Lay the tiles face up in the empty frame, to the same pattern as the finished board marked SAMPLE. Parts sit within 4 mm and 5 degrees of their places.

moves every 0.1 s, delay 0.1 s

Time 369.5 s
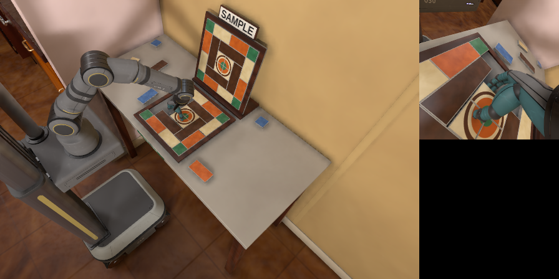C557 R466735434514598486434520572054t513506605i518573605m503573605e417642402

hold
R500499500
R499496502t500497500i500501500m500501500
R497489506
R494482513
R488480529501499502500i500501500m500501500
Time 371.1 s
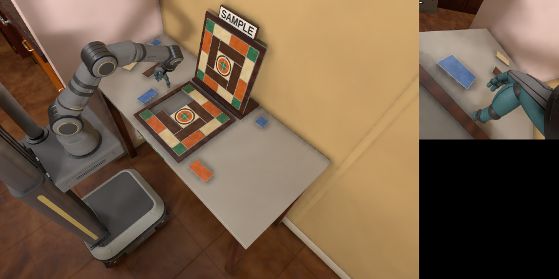C557 R444727485505600494427507568059t513504605i518575605m503575605e416646419

R473505566504497504500
R475507561504497503500
R477509555504497503500
R482511543
R487511531
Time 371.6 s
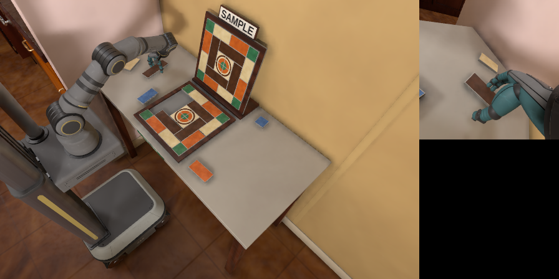C557 R434730508500600498424501565059t513504605i518575605m503575605e416658433

R493508517
hold
hold
R500500500
hold
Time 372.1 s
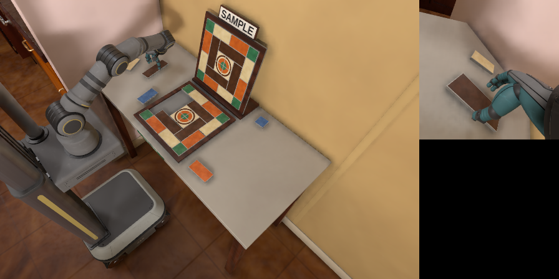C557 R432732514500600499424500565059t513504605i518575605m503575605e416661436

hold
R501505500
R501511500501501500500
R500514500
R500514500
R500511500
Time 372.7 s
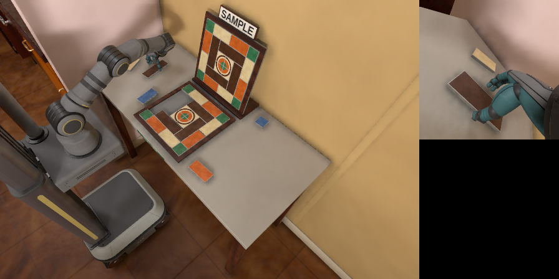C557 R431737514500600500424500565059t513504605i518575605m503575605e417663436

R501509500t500501500i500497500m500497500
R501506500t500507500i500492500m500492500
R500504499t500510500i500488500m500488500
Rt500510500i500489500m500489500
R500500499t500505500i500499500m500499500
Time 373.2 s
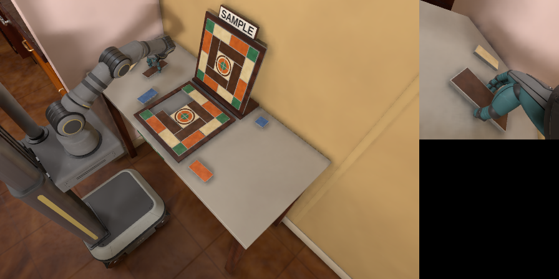C557 R431739514500600500424500565044t513509605i518566606m503566606e417664436

Rt500502500i500499500
Rt501507499i500497499m500500499
Rt501509499i500494499m500497499
hold
R501494499t501511499i500492499m500494499
R501484497
R507478487t500511499
R515478471500501501500e500477482
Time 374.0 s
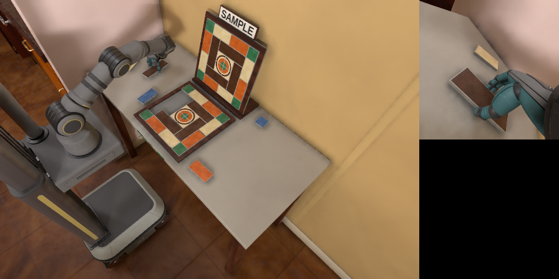C557 R432736513500600500424500565043t513510605i518566605m503566605e417662435

R524483455499502501500
R530487444499503501500
R533491439499504501500
R533493438499504501500
R533494437499504501500
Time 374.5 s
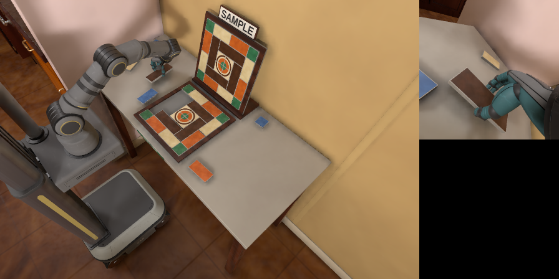C557 R444731492499600500427499569043t513510605i518566605m503566605e419652423

R533495437498504502500
R533496437498504502500
R533497437498504502500
R532498440
R530499444499503501500
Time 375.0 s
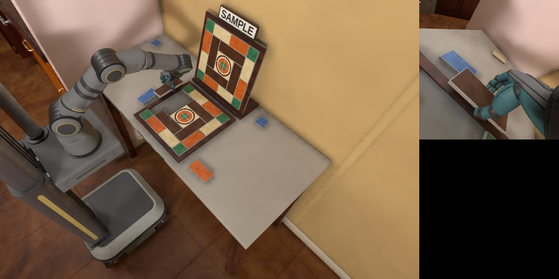C557 R457729466497600498431499573043t513510605i518566605m503566605e422648411

R525500453
R519502463499502500500
R513503475
hold
hold
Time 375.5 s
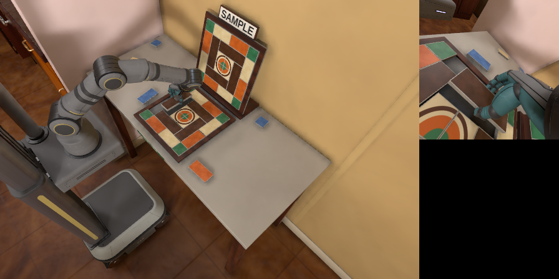C557 R465730452496600498433499574043t513510605i518566605m503566605e424649405

hold
hold
R500503500499501500500
R500506500
R500508500
R500507500
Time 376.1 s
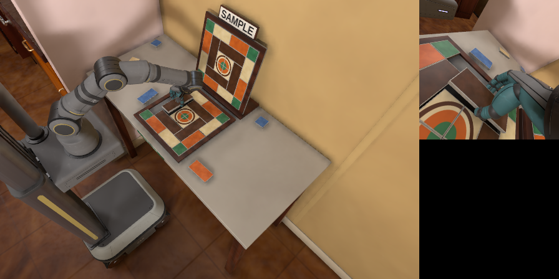C557 R465732452496600497433500575043t513510605i518566605m503566605e424650405

R502505501
R503502502
R501502503497500495500
R499502503494500491500
R497503502491500487500
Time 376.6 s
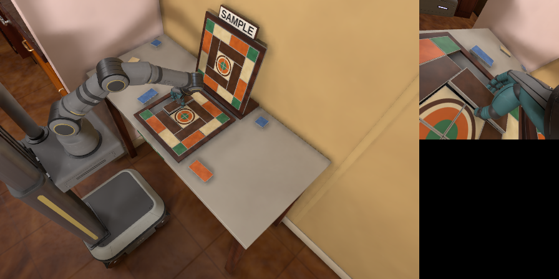C557 R466734452499600495434503575043t513510605i518566605m503566605e424649407

R497504502491500487500t500509499i499494499m500497499
R498503501493499490500t500503500i500498500m500499500
R500501499t500499500i500501500m500501500
R502499497t500499500i500502500m500501500
R504498496t500498500i500502500m500502500
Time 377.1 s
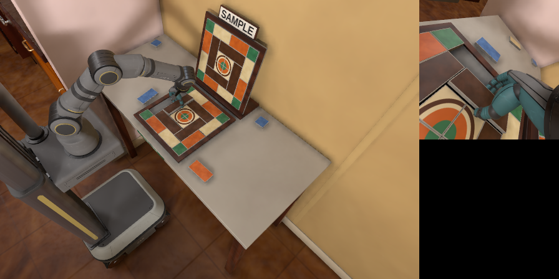C557 R466735452513598485435519573046t513509605i518567605m503567605e420646409

R504499495t500497500i500504500m500504500
R505500495i500504500m500504500
R504500496i500503500m500503500
hold
hold
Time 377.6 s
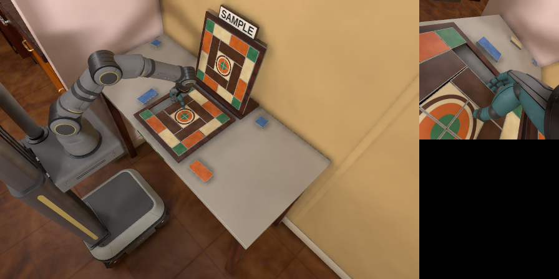C557 R467735451513598485434519573055t513506605i518573605m503573605e420646408

Ri500498500
Rm500498500
Ri500497500
R500500499m500497500
R499499501i500497500
R500494499500501500500t500497500i500501500m500501500
R501485495500502500500t500498500
R504481485501506499500i499502500m500502499
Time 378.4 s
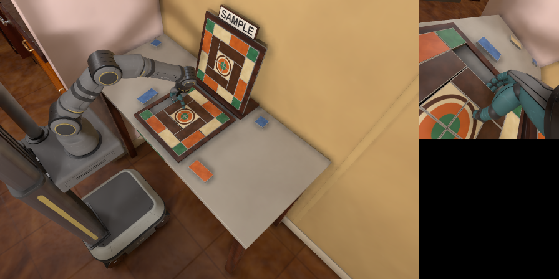C557 R467733450513598485435519574057t513504605i518574605m503574605e420645408

R508482473503512499500
R511486464504518499500m500501500
R513490459505521499500
R514493458505523499500
R514495457505523500500
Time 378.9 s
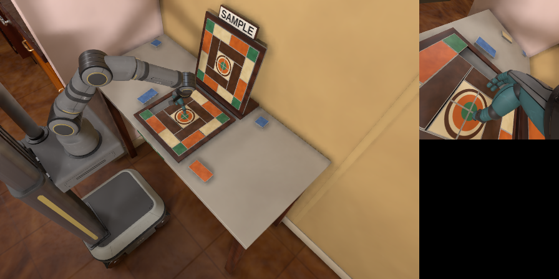C557 R471728437511599488455516588059t513504605i517575605m503576605e415640400

R514496457505523500500
R513497457504523500500
R513498457504523500500
R514499457504523500500
R514499457504523500500
